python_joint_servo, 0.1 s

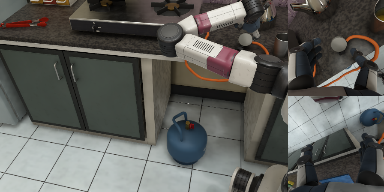R joints 170 6 82 108 -49 -75 4, 455 69 933, 0 0 -100, 0 100 0, 126, tips 0 -75 145, 23 74 147, 0 74 147, -23 74 147. L joints 112 93 123 138 -111 -80 108, 597 420 910, 65 16 -74, -30 -84 -45, 79, tips 0 49 145, 23 -47 147, 0 -47 147, -23 -47 146. Torso joints 21. Camera -555 130 1527, 59 46 -66, 58 -81 -6
right.servo_j([2.960, 0.097, 1.427, 1.889, -0.855, -1.316, 0.073])
right.gripper.move(0.126)
right.move_thumb(0.000, -0.075, 0.145)
right.move_index(0.023, 0.074, 0.147)
right.move_middle(0.000, 0.074, 0.147)
right.move_ring(-0.023, 0.074, 0.147)
left.servo_j([1.960, 1.626, 2.151, 2.402, -1.943, -1.399, 1.878])
left.gripper.move(0.079)
left.move_thumb(0.000, 0.049, 0.145)
left.move_index(0.023, -0.047, 0.147)
left.move_middle(0.000, -0.047, 0.147)
left.move_ring(-0.023, -0.047, 0.146)
torso.move(0.021)

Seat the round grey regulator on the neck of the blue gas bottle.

left.servo_j([1.952, 1.632, 2.139, 2.404, -1.955, -1.382, 1.880])
left.gripper.move(0.078)
left.move_thumb(0.000, 0.050, 0.145)
left.move_middle(0.000, -0.047, 0.146)
